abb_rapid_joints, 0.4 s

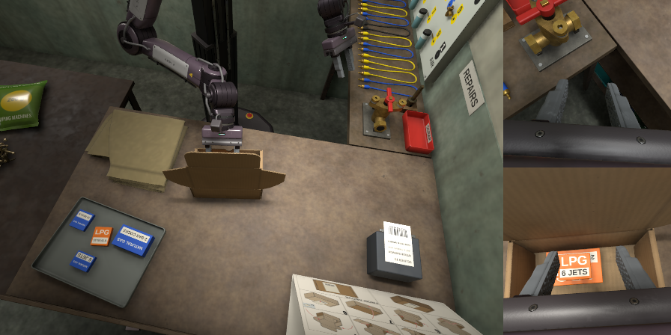R joints -19 26 -9 114 36 -66 27, 448 -382 124, 48 -42 -77, -66 -75 0, 66. L joints -6 40 -31 129 -9 -73 57, 445 152 185, 62 0 -79, 0 -100 0, 44. Torso joints 891. Base. Camera 798 -597 857, -35 33 -87, 65 76 3
T_ROB_R: MoveAbsJ [-19.1,25.9,-8.6,114.3,35.5,-65.7,27.5], vmax, fine, tool0;
T_ROB_R: g_MoveTo 66.0;
T_ROB_L: MoveAbsJ [-5.5,39.9,-30.8,129.2,-8.9,-72.7,57.4], vmax, fine, tool0;
T_ROB_L: g_MoveTo 44.1;
Set_torso [890.5];
Set_base [0.0,0.0,0.0];

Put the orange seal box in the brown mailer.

T_ROB_R: MoveAbsJ [-27.4,0.9,28.7,120.9,-4.9,-63.2,25.6], vmax, fine, tool0;
T_ROB_R: g_MoveTo 62.0;
T_ROB_L: MoveAbsJ [-5.4,39.5,-30.6,128.9,-9.1,-72.7,57.2], vmax, fine, tool0;
Set_base [0.0,-0.1,0.0];
